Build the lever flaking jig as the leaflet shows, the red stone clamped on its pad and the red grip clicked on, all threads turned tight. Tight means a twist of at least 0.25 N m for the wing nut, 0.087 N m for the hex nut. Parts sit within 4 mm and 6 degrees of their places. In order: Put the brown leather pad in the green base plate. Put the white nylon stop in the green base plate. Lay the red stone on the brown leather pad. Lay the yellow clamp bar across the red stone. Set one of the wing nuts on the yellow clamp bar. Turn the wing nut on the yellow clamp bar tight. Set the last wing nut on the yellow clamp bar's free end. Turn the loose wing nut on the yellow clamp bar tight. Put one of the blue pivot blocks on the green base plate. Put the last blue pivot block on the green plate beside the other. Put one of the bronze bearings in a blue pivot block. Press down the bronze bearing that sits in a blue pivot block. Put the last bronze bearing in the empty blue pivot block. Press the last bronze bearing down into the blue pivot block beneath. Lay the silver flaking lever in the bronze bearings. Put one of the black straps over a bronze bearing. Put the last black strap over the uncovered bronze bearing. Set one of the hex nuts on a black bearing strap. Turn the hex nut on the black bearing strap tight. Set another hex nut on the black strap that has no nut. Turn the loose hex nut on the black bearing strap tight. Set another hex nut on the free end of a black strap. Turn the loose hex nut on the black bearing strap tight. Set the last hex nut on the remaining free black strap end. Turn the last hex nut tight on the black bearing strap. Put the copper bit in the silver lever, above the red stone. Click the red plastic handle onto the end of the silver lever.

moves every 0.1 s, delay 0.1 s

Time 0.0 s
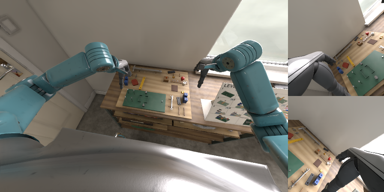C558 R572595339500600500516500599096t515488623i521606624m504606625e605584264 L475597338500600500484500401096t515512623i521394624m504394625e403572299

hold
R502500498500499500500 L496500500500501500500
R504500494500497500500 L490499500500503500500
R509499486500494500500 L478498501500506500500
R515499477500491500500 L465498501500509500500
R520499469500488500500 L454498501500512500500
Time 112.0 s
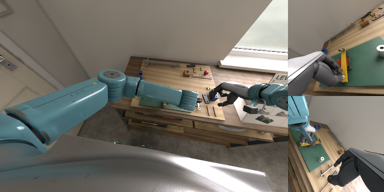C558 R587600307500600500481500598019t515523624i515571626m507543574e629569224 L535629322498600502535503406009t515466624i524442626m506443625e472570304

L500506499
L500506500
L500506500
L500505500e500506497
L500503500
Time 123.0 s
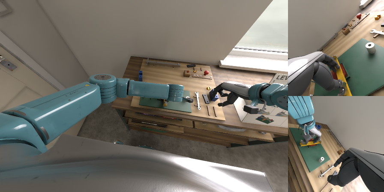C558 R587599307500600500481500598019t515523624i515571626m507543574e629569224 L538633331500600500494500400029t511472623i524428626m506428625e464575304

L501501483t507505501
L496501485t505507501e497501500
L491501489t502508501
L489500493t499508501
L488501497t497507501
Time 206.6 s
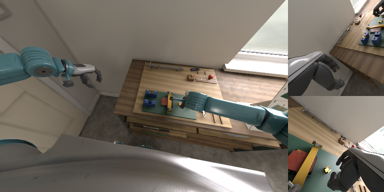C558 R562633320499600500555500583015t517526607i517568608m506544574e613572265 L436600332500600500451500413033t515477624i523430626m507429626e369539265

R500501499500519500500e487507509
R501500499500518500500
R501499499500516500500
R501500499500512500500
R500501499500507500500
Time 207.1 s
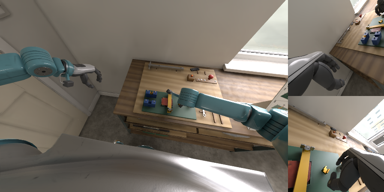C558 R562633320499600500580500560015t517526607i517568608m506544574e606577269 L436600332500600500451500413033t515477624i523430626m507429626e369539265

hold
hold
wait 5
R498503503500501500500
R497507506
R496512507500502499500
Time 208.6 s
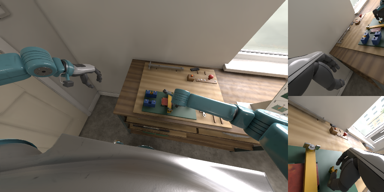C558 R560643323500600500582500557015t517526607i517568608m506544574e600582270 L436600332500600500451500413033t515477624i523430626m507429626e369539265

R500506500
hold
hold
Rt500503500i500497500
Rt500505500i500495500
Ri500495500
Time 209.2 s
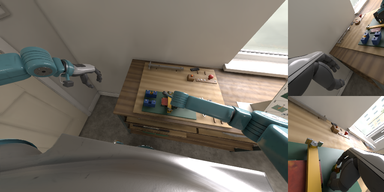C558 R560645323500600500582499557013t517527607i517567608m506544574e600582270 L436600332500600500451500413033t515477624i523430626m507429626e369539265

Ri501495500
Ri501495500
Rt501502500i501495500
Rt500502500i500495500
Rt500500499i500499499
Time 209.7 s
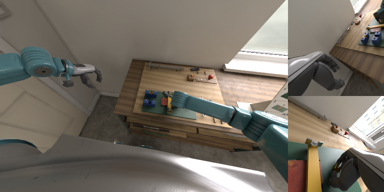C558 R560645323500600500582499557005t517531607i518560608m506544574e600582270 L436600332500600500451500413033t515477624i523430626m507429626e369539265

Rt500502498i500497498m500500498
Rt501504497i501496497m500500497
Rm500500497
Rt500505498i501493497m500500497
Rm500500497
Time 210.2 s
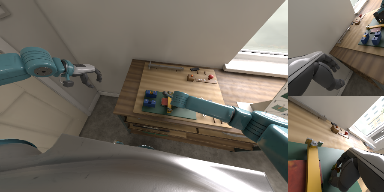C558 R560645323500600500582499557004t518532606i518559608m506544571e600582270 L436600332500600500451500413033t515477624i523430626m507429626e369539265

Rm500500497
Rm500500497
hold
R500498500m500500497
R500493500e502495503
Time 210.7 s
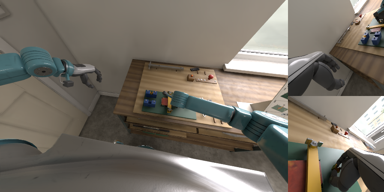C558 R560645323500600500582499557004t518533606i518559608m507544567e600582270 L436600332500600500451500413033t515477624i523430626m507429626e369539265

R500484500m500500497e504492504
R500474500e506490504
R498464500500499500500e506487506
R493456500500497500500m500501499e504484509
R483461500499493500500
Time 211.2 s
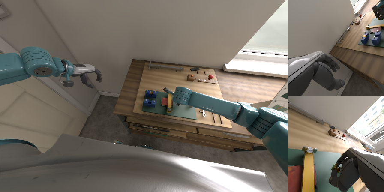C558 R560634323500600501582499557004t518533607i518559608m507544564e602578272 L436599332500600500451500413033t515477624i523430626m507429626e369539264

R471476500499487500500
R463490500500483500500
R460498500500481500500
R459500500500481500500e482499513
R460500500500481500500e482497513
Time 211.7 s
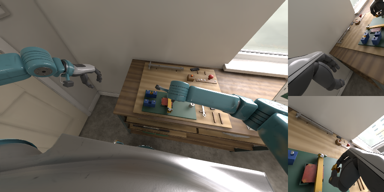C558 R543623323500600500563500577004t518533607i518559608m507545563e595575279 L436600332500600500451500413033t515477624i523430626m507429626e369539265

R460500500500482501500e482498512
R460500500500482501500
R460500499500481500500
R461500499500481500500
R464505500500483501500
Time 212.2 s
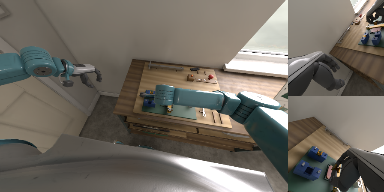C558 R524623322501600500537500593004t518533607i518559608m507545563e586574284 L436599332500600500451500413033t515477624i523430626m507429626e369539264

R470513500500486501500e484501504
R480517500500491500500
R491516500501496500500
R497512499
R500506500
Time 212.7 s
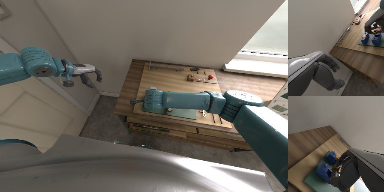C558 R511629322501600500517499599004t518533607i518559608m507545563e579576286 L436600332500600500451500413033t515477624i523430626m507429626e369539265

hold
hold
R500500500
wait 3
R500501499499499496500
R500503499499499491500
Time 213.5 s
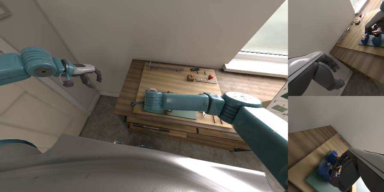C558 R511631322502600500516499599004t518533607i518559608m507545563e578576285 L436600332500600500451500413033t515477624i523430626m507429626e369539265

R499503499500499489500
R499504499500499489500
R500505499
R500505500
R499504500500500499500
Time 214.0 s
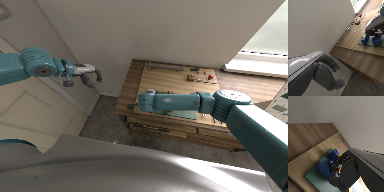C558 R511633322516599500515497599004t518533607i518559608m507545563e572576287 L436600332500600500451500413033t515477624i523430626m507429626e369539265

R498502500
R497500500500500500500
R498501500500500501500
R499502500501500506500
R500503500502500510500
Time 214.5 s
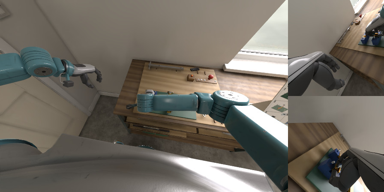C558 R510634322514599501515497599004t517533607i518559608m507545563e572577286 L436600332500600500451500413033t515477624i523430626m507429626e369539265

R501504500502500510500e516502495
R501505499501500507500t499504498i502492496
R501505500
R501505500500500501500
R501503501
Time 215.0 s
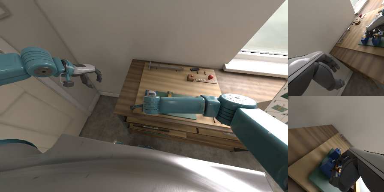C558 R510636322503600502515497599004t517533607i519559608m507545563e577578284 L436600332500600500451500413033t515477624i523430626m507429626e369539265

R501501502
R501501503
hold
hold
hold
Rt500502499i500496498
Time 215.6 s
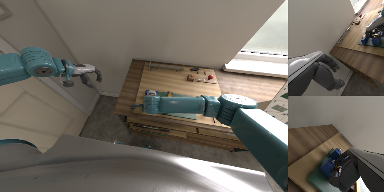C557 R511637323503600502515497599004t517533607i519559608m507545563e577578284 L436600332500600500451500413033t515477624i523430626m507429626e369539265

Rt500501500i500499500
Rt500499500i500501500
Rt500498500i500502500
Rt500497500i500503500
Rt500497500i500503500
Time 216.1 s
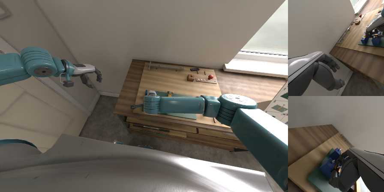C558 R511637323503600502515497599007t517530607i519561608m507545563e577578284 L436600332500600500451500413033t515477624i523430626m507429626e369539265

Rt500496500i499507500m500499504
Ri499506499m500498507
Rt500499499m500498507
Ri499500500m500500506
Rt500501500m500501505
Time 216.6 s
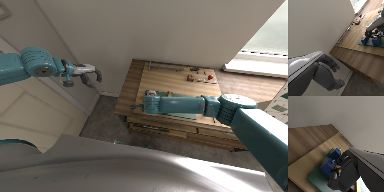C558 R511637323503600502515497599013t517527606i518567607m507543570e577578284 L436600332500600500451500413033t515477624i523430626m507429626e369539265

hold
Rt500501500i500499500
hold
R500497500
R500494500
R502487500
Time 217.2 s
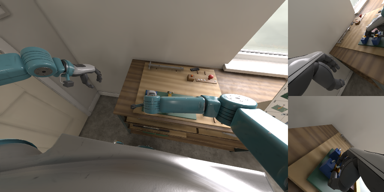C558 R511636323503600502515497599012t517528606i517566608m507544574e577578284 L436600332500600500451500413033t515477624i523430626m507429626e369539265

R505480499
R507477499
R507480499
R505486500e505491504
hold
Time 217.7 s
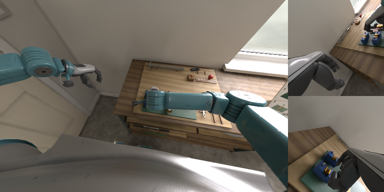C558 R513626322503600502515497599012t517528606i517566608m507544574e581574286 L436600332500600500451500413033t515477624i523430626m507429626e369539265

hold
hold
R498503503499500501500
R497507507
R496512510498500502500
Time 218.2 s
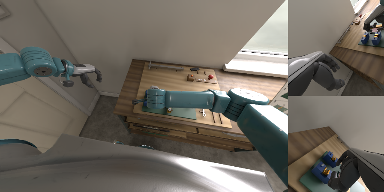C558 R513627324502600502515498599012t517528606i517566608m507544574e581574286 L436600332500600500451500413033t515477624i523430626m507429626e369539265

R495514510498500502500
R496513507
R498510503500500501500
R500506500
hold
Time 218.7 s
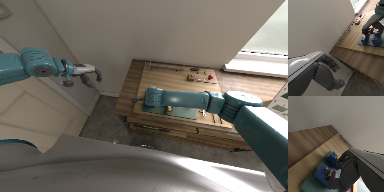C558 R511632326500600500515501599012t517528606i517566608m507544574e579576285 L436600332500600500451500413033t515477624i523430626m507429626e369539265

hold
hold
R500502501
R500504501
R500505500
R500506500
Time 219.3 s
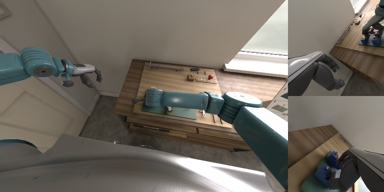C558 R511634327500600500515500599011t517528606i517566608m507544574e579576285 L436600332500600500451500413033t515477624i523430626m507429626e369539265

R501507500
R501508500
R501508500t501499502
hold
hold
R501503500t501498504
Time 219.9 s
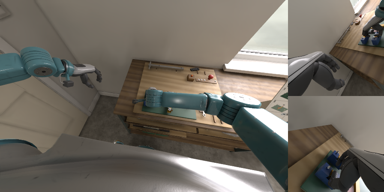C557 R511635327499600500515500599010t517529604i517566608m507544574e579577285 L436600332500600501451500413033t515477624i523430626m507429626e369539265

R501500500
R503496499
R505493496
R509489492e510493501
R512488489
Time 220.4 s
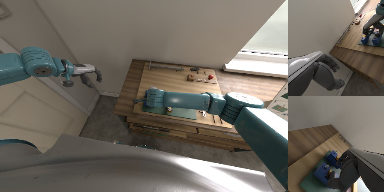C558 R513632326500600500516501599012t518528608i517566608m507544574e580576285 L436600332500600500451500413033t515477624i523430626m507429626e369539264

R510490490t499500499
R507493493t499501498
hold
R501499499
hold
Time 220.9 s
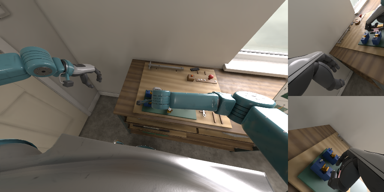C558 R517628322500600500515500599011t517529606i517566608m507544574e585574284 L436599332500600500451500413033t515477624i523430626m507429626e369539264

R500500500
hold
Rt500499501i500501502m500500501
Rt501493509i499509511m499501512
Rt501479517i500524517m498510532
Rt500468516i504533513m499539547
Rt498468507i507527504m501559537
Rt498480500i506512500m502546517
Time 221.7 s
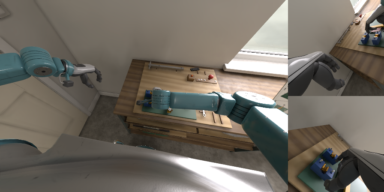C558 R517628322500600500515500599076t517497625i520600625m505578623e585574284 L436599332500600500451500413033t515477624i523430626m507429626e369539264

Rt498490498i504506499m502529502
hold
hold
R500496500
R500492500
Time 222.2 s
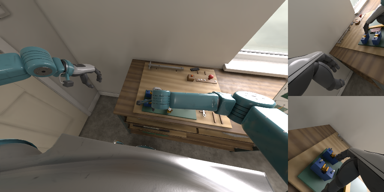C558 R517628322500600500515500599096t515488623i524606624m507606625e585574284 L436599332500600500451500413033t515477624i523430626m507429626e369539264

R500485500
R500480500
R500482500
R500489500
R501494501
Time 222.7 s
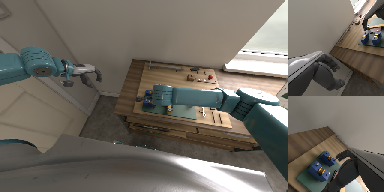C558 R517620322500600500515500599096t515488623i524606624m507606625e586571286 L436599332500600500451500413033t515477624i523430626m507429626e369539264

hold
R500500500
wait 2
B503500505
B511499518
B521499536
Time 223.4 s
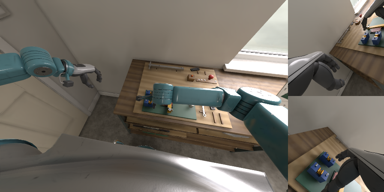C557 R517619322500600500515500599096t515488623i524606624m507606625e585571288 L436599332500600501451501413033t515477624i523430626m507429626e369539264

B529500551
B533500558
B532499556
B527499546
B517500530
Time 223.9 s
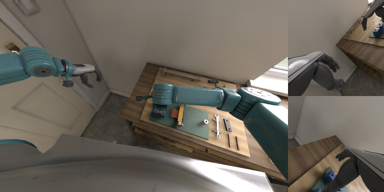C558 R517620322500600500515500599096t515488623i524606624m507606625e585571288 L436600332500600500451500413033t515477624i523430626m507429626e369539263

B506500512
hold
hold
hold
hold
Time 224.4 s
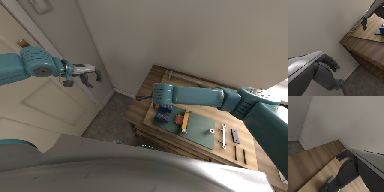C557 R517619322500600500515500599096t515488623i524606624m507606625e586571286 L436599332500600501451501413033t515477624i523430626m507429626e369539265

hold
hold
hold
hold
R504500503t500503501i500497501m500497500
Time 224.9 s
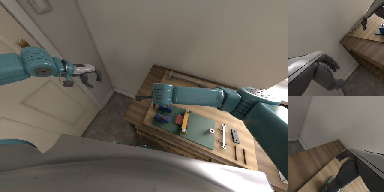C558 R517620322500600500515500599096t515488623i524606624m507606625e586571286 L436599332500600500451500413033t515477624i523430626m507429626e369539264

R509500507500501500500t500509501i500491501m500491500
R518500515500502500500t500511501i500489501m500488500
R526500521500503500500t500511501i500488500m500488500
R533500527500504500500t500512500i500489500m500488500
R536500530500504500500t500512500i500489500m500488500
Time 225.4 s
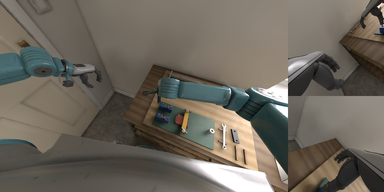C558 R527620331500600500520501598074t515502625i524590626m507591625e593569283 L436599332500600500451500413033t515477624i523430626m507429626e369539264

R538500532500504500500t500511500i500489500m500488500e519489494
R539499532501504500500t500511500i500489500m500488500e517488495
R539499532501504500500t500510500i500489500m500489500
R539500531500504500500t500509500i500495500m500495500
R539500532500504500500t500502500i500496500m500497500
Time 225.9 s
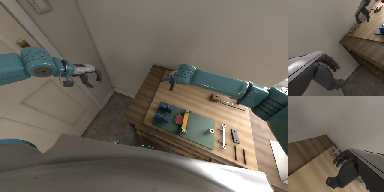C558 R548620348500600499527501596040t515518625i524574626m507574625e601564281 L436600332500600500451500413033t515477624i523430626m507429626e369539265

R539500532501504500500t500503500
R539500531501505500500t500502499i500497499m500497499
R539499531500505500500t500502500i500499500m500499500e500492504
R538500532500504500500
R538500532501504499500i500501500
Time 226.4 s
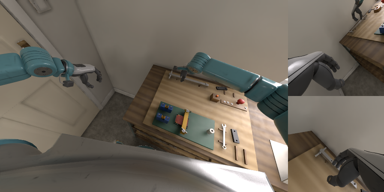C558 R568619365499600499534501594036t515521624i524572626m507572625e602561282 L436599332500600500451500413033t515477624i523430626m507429626e369539264

R537502530501504499500
R534505528501503500500
R524513520500502500500
R514520511500502500500
R506520505
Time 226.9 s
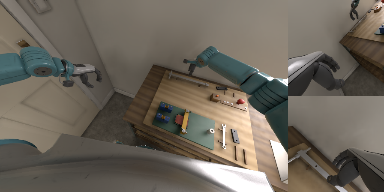C558 R583624376499600499539501592036t515521625i524572625m507572625e595562285 L436599332500600500451500413033t515477624i523430626m507429626e369539264

R502515502
R500508500
R500503500
hold
hold
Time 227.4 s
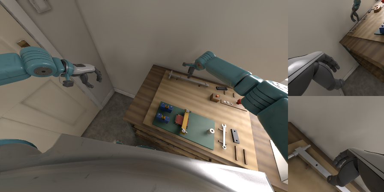C558 R584629377500600500539500592036t515521625i524572625m507572625e593564286 L436599332500600500451500413033t515477624i523430626m507429626e369539264

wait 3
R497504500
R494508501
R493513501500500499500
R495516501
R498518501
